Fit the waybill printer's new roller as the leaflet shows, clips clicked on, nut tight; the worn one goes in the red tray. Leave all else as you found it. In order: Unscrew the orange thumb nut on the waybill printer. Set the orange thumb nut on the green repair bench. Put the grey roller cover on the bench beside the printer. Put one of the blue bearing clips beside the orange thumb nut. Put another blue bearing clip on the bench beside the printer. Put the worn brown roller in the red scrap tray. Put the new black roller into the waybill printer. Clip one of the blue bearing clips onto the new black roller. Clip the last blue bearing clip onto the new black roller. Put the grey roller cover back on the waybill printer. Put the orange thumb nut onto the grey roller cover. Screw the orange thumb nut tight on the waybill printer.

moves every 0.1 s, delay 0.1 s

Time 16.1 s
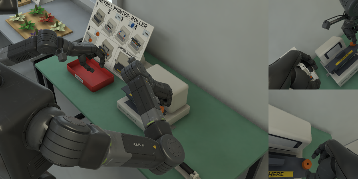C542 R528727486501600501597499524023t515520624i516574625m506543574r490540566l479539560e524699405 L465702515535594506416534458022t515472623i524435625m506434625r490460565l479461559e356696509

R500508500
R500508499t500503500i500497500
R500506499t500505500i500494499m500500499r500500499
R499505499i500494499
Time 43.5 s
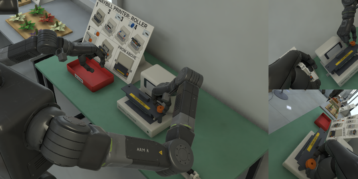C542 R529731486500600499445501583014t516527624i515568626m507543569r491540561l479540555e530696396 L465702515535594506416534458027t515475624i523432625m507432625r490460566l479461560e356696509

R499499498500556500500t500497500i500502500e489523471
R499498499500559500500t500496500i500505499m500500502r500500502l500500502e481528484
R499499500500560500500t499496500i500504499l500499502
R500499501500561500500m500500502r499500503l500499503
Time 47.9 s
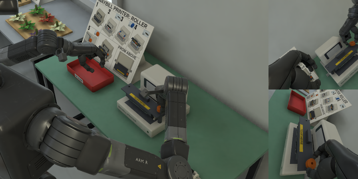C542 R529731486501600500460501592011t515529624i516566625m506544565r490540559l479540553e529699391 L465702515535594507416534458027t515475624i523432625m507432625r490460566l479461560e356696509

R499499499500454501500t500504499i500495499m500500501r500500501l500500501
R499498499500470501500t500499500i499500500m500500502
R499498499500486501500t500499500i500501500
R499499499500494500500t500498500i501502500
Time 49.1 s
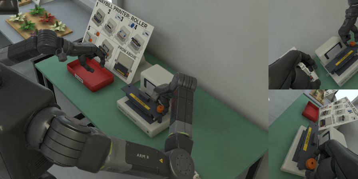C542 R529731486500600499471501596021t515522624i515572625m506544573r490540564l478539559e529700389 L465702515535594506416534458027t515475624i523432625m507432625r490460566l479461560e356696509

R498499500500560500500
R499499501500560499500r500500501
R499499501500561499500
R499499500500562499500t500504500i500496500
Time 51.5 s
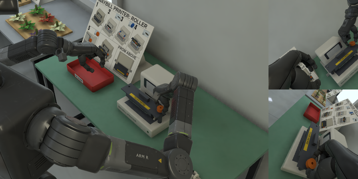C542 R529731486500600499468501595016t516526624i515569625m507544570r490540562l479540556e529700390 L465702515535594507416534458027t515475624i523432625m507432625r490460566l479461560e356696509

R499499500500558500500i500503499
R499499501500559500500i500502500
R499499501500560500500t500498500m500500502r500500502l500500502
R499499500500560499500t499503500i500498500m499500505r500500505l500499504
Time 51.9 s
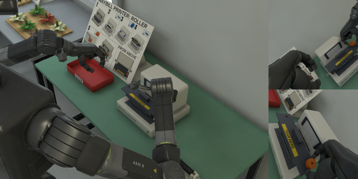C542 R529731486499600500545501589020t516523624i515572625m507544570r490540562l479540556e522708390 L465702515535594506416534458027t515475624i523432625m507432625r490460566l479461560e356696509

R499499499500561499500i500495500
R499499499499558499500
R498499500499544500500t500503500i500496500
R498499500499522500500t501500500i500499500
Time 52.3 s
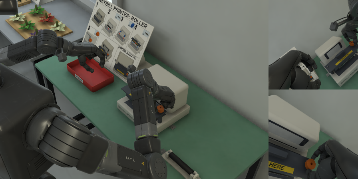C542 R529731486500600501594500534015t514525624i515568625m506543574r490540566l479539560e511713404 L465702515535594507416534458027t515475624i523432625m507432625r490460566l479461560e356696509

R500500500499488500500t501505499i501495499m500500499r500501499l500500499
R501500498499458499500t501512497i501488496m500500497r500500497l501500497
R500500497500443500500t502518495i503481494
R500499497500439500500t500518495i502483495m500500497r500500497
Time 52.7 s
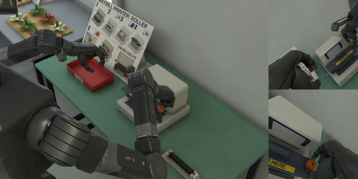C542 R529731487500600500573500568012t517528624i516565625m506544572r490540564l479539557e516712396 L465702515535594506416534458027t515475624i523432625m507432625r490460566l479461560e356696509

R500499498500439500500t499518495i503483495m500500497r500500497l501500497
R501499498500438500500t498517495i502482494m500500497r500500497
R501499498501440501500m500500497r500500497
R502499499501441501500m500500497r500500497l500500498
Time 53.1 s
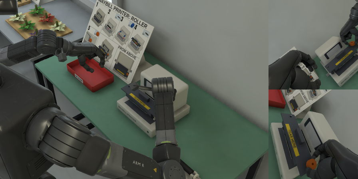C542 R528731486501600499499501600011t517529624i515565625m506544569r491540561l480539554e526703388 L465702515535594507416534458027t515475624i523432625m507432625r490460566l479461560e356696509

R502499499501442501500
R502499499501444501500t498514496i502486496m500500498
R502499499501455501500t499505499i501494499m500500501r500500501
R501498500501471501500t500499500i500501500l500500501
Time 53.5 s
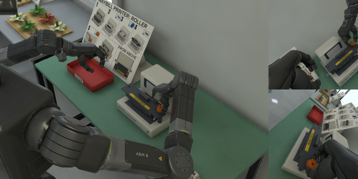C542 R529731486500600500432500574011t517529624i515566625m506544566r491540559l479539553e530696397 L465702515535594507416534458027t515475624i523432625m507432625r490460566l479461560e356696509

R501499500500505500500i500501500
R501500499500537500500t500498500i500501500
R499499498500554500500t499498500i500502500e496518465
R498498498501557500500t500497500i500503500e486525476
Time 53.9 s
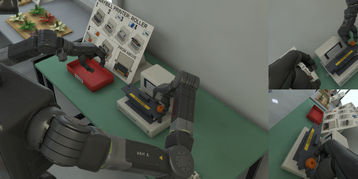C542 R529731486500600499461501592015t517526624i515569625m506544568r491540560l479539554e529699391 L466702515535594506416534458027t515475624i523432625m507432625r490460566l479461560e356696509

R498498500500558500500e479528489
R499499500500560500500t499497500m500500502r500500502l500500502
R499499501500561500500i500501500m500500504
R499499500500561500500t498498500m500500505
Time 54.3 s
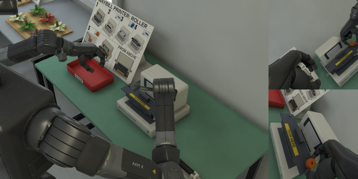C542 R529731486500600500540500592019t517523624i515571625m506543570r491540561l479539555e521709390 L465702515535594507416534458027t515475624i523432625m507432625r490460566l479461560e356696509

R499499500500561500500i500501500m500500502r500500502l500500502
R499500500499560500500m500500502
R498500500499549499500m500500502r500500502l500500502
R498499500498533499500r500500502l500500502
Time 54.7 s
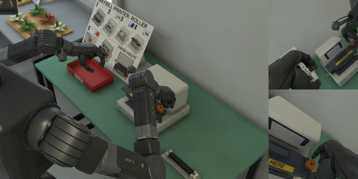C542 R529731486499600501593500537021t515522624i515572625m506543573r491540564l479539557e509714404 L465702515535594506416534458027t515475624i523432625m507432625r490460566l479461560e356696509

R499499499498517500500
R499499499499507500500t500499500r499500502l500500502
R500499498r499501501
Rt500501500i500499500
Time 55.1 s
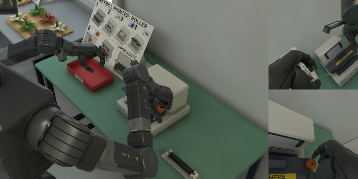C542 R529731486500600500597500522021t515521624i515572625m506543574r490540566l478539560e507714408 L465702515535594506416534458027t515475624i523432625m507432625r490460566l479461560e356696509

Rt500507500i500493500
Rt500505500i500494500
Rt500505499i500494499m500500499r500500499l501500499
Rt500501500i500498500m500500501r501500500l501500500
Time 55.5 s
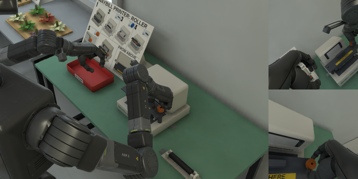C542 R529731486500600500597500523013t515527624i516566625m506543573r490540565l479539559e507714408 L465702515535594506416534458027t515475624i523432625m507432625r490460566l479461560e356696509

Rt500499500i500499500
Rt500506499i500492498m500500499r500500499l500500499
Rt501514496i502485495m500500497r500500497l500500497
R500499499500498500500t502519495i503482494
R500500499500481500500m500500497r500500497l501501497
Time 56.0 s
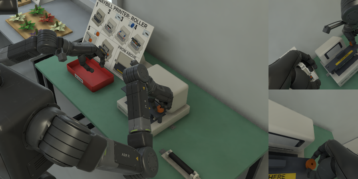C542 R529731486500600500597500523011t515528624i516564625m506543572r491540563l479539557e507714408 L465702515535594506416534458027t515475624i523432625m507432625r490460566l479461560e356696509

R500500499500459500500t501518495m500500497r500500497l501501497
R500499498500444500500t502517495m500500497e531492457
R500499498501439501500m500500497r500500497l500500498
R500499499501439501500m500500497r499500497l500500498
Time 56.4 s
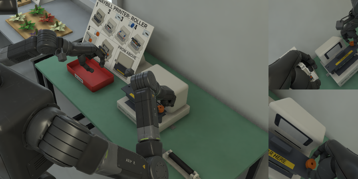C542 R529731486500600499562501578011t515528624i517564625m506543568r491540560l479540554e517711394 L465702515535594506416534458027t515475624i523432625m507432625r490460566l479461560e356697509

R499499499501439501500
R499499499501440501500m500500497r500501498l500501498
R500499499501441501500
R500499499501441501500
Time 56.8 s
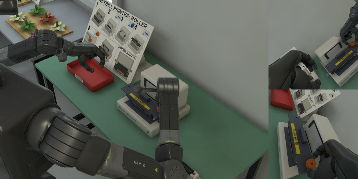C542 R529731486500600499485501599011t515528624i516565625m506543565r490541557l479541552e527702389 L465702515535594507416534458027t515475624i523432625m507432625r490460566l479461560e356696509

R500499499501440501500t503517495i502482494m500501498r499501499l500501499
R499499499501451501500
R499498499501466501500
R499498499500482500500m500501499r500502499
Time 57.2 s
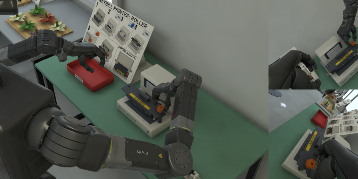C542 R529731486500600500427500568011t516528624i516565625m506544563r490542556l478542551e529696399 L465702515535594506416534458027t515475624i523432625m507432625r490460566l479461560e356696509

R500498499500492500500
hold
hold
hold
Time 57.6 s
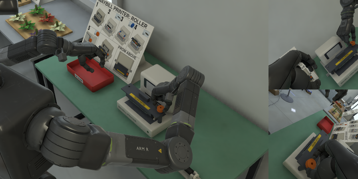C542 R529731486500600501422500563012t516528624i516565625m506545562r490543556l478542551e529695401 L465702515535594507416534458027t515475624i523432625m507432625r490460566l479461560e356696509

hold
R500497499
R499495499
R499494499
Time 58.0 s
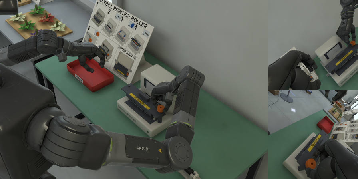C542 R529730486500600500422500563012t516528624i516564625m506545562r490543556l478542551e529695401 L465702515535594506416534458027t515475624i523432625m507432625r490460566l479461560e356696509

R499494499
R500494499
R500494499
R499494499
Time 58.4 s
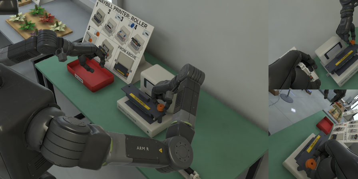C542 R529728486500600500422500563012t516528624i516564625m506545562r490543556l478542551e530694401 L465702515535594507416534458027t515475624i523432625m507432625r490460566l479461560e356696509

hold
hold
hold
R500497499500503500500
R500494499500506500500
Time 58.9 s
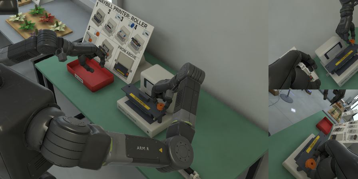C542 R529727486500600500422500563012t516528624i516564625m506545562r490543556l478542551e530694401 L465702515535594507416534458027t515475624i523432625m507432625r490460566l479461560e356696509

R500491498500510500500
R502489497500513500500
R509491490500516500500
R517495482500518500500 L500499499
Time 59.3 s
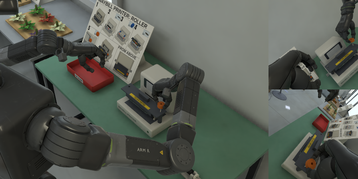C542 R530724486500600500433500574012t516528624i516564625m506545562r490543556l478542551e531694396 L465702515535594506416534458027t515475624i523432625m507432625r490460566l479461560e356696509

R526502473500519500500 L507502497500499501500
R532507468500519500500 L515505495500498502500
R537514465500517500500 L524509494500496503500
R537519467500513500500 L529512493501495503500
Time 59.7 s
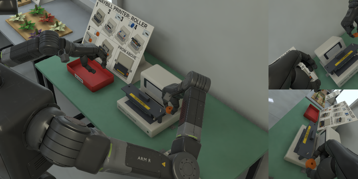C542 R541726475500600500454500589012t516528624i516564625m506545562r490543556l478542551e533695381 L469704514533594507416532456027t515475624i523432625m507432625r490460566l479461560e363699509

R537525469500509499500 L533514492501495503500
R536529472499506499500 L533514492500495503500
R535531474499503499500 L533513493500495504500
R533532476500502499500 L532513493500495504500
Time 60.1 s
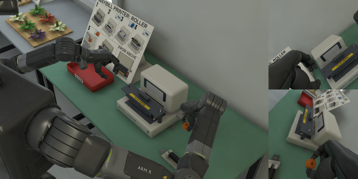C542 R557738462500600499465501594012t516528624i516564625m506545562r490543556l478542551e532696373 L484710511527596509418528450027t515475624i523432625m507432625r490460566l479461560e379703506

R529530479 L532513493501495503500
R522528483500501499500 L532514492500494503500
R513524490 L532513492500494503500
R506522495 L532514492500495503500
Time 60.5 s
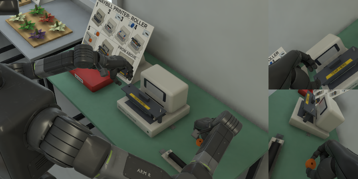C542 R567749455501600500467500594012t516528624i516564625m506545562r490543556l478542551e531697373 L496716508522597511420524444027t515475624i523432625m507432625r490460566l479461560e395704502

R501518499i502483495 L532513493501495503500e536495488
R499515500 L532513493501495503500
R498510500 L526510494500496503500
R498506499 L519508495500497502500
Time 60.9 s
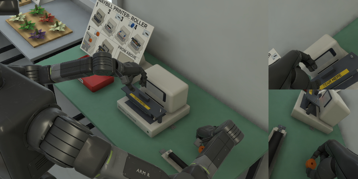C542 R568756455501600500467501594012t516528624i516564625m506545562r490543556l478542551e530700374 L509722506516598512423520439027t515475624i523432625m507432625r490460566l479461560e408702497

R498502500 L510503497
R498501500t501513496i502487496
R498499500t500505499i500496499
Rt500499500i500501500
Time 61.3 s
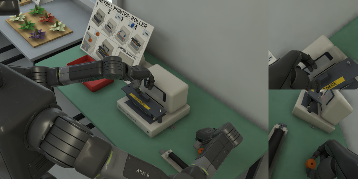C542 R568758455501600500467501594012t516528624i516565625m506545562r490543556l478542551e530700375 L513723505514598513424519438027t515475624i523432625m507432625r490460566l479461560e411702495

R499497500t500499500i500501500
Rt500498500i500501500
R499497500t500498500i500502500
Rt500494500i500506500m500499502r500499501l500499501
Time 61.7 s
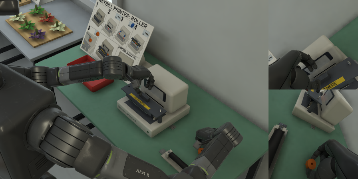C542 R568758455501600500467501594016t516526624i515567625m506545562r490543556l478542551e530700375 L513723505515598513424519438027t515475624i523432625m507432625r490460566l479461560e411702495

Rt500492500i500508500m500499506r500499502
Rm500500507r500498506l501498505
Rm500500506r500499504l501499504
Rm500500506r500497504
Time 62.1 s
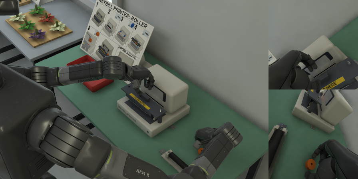C542 R568758455501600500467501594027t516518624i515575625m506544569r490541561l479540555e530700374 L513723505515598513424519438027t515475624i523432625m507432625r490460566l479461560e411702495

Rm500499505r500499505l501499503
R498498500 L498499501
Rt499500501l500499503
hold
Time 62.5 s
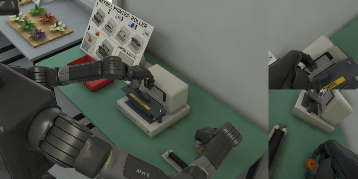C542 R568757455501600500467501594027t516518624i515575625m506543574r490540565l479539558e530700374 L513723505515598513424519438027t515475624i523432625m507432625r490460566l479461560e411702495

Rr500500501
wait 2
L498502499501499499500
L497505499501499498500
L497511499501500497500
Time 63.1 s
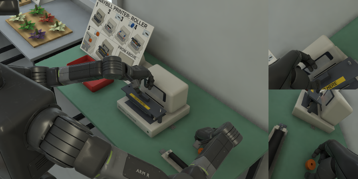C542 R568758455501600500467501594027t515518625i515575625m506543574r490540566l479539559e530700374 L513724505515598513425520437027t515475624i523432625m507432625r490460566l479461560e410703495

L498513500501500497500
L498514500501500498500
L499510500t500498500i500501500m500502500
L499507500t500496500i500503500m500504500
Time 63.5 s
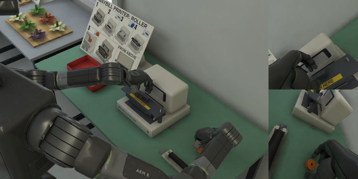C542 R568757455501600500467501594027t515518625i515575625m506543574r490540566l479539559e530700374 L512729505518597515426523437027t515475624i523432625m507432625r490460566l479461560e408705493

L499505499m500504500
Lt500497500i500504500m500504500
L498501499t500497500i500504500m500504500
Lm500504500
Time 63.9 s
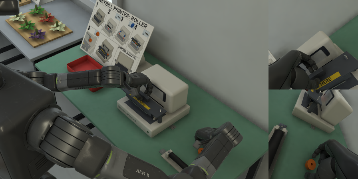C542 R568758455501600500467501594027t515518625i515575625m506543574r490540566l479539559e530700374 L513731505518597515425523438019t515471624i523436625m507437625r490460566l479461560e408706493

Lt500497500i500504500m500505500
Lt500497500i500504500m500505500
Lt500497500i500504500m500505500
Lt500502500i500504500m499500500
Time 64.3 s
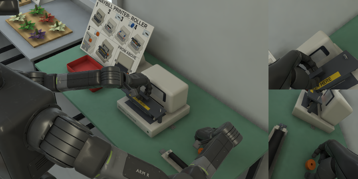C542 R568757455501600500467501594027t515518625i515575625m506543574r490540566l479539559e530700374 L512732505518597515425523438012t515468624i523441625m507441626r490460566l479461560e408706493

R499495500 L499497500t500499500i500499500m499501499
R498490499 L499493500t500494498i500501499m499504498r500500499l500500499
R498485499500501500500 L499489500t501488497i499504498m500507497r500500497l500500497
R497483499500503500500 L499487500t501485496i499506498m500508497l501500497
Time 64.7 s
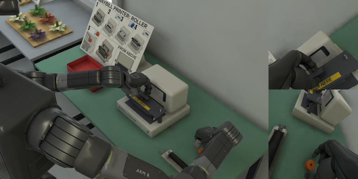C542 R568755455501600500467501594027t515518625i515575625m506543574r490540566l479539559e530699373 L513730505518597515425523438011t515468624i524441625m506442625r490460566l478461559e408706493

R496481499500506501500 L498484499r500500497
R494481499501510501500 L497478499r500500497l501499498
R492482500501514502500 L490481494l501500498e498495505
R491483500500517502500 L479493486r500500497l500500498e488504504
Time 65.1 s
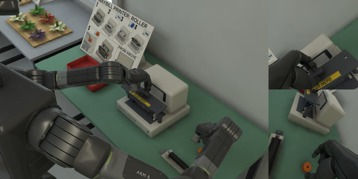C542 R566749454500600500476500597027t515518625i515575625m506543574r490540566l479539559e531698368 L512724505518597515426524438009t516467624i523442625m507443625r490460562l479460556e408704495

R490484500500519502500 L468508478r500500497l500500498e477514500
R490485500501519502500 L461516474
R489485500502519502500 L460522473499500502500r500499497l500499498
R490486500501519503500 L463528475496500505500
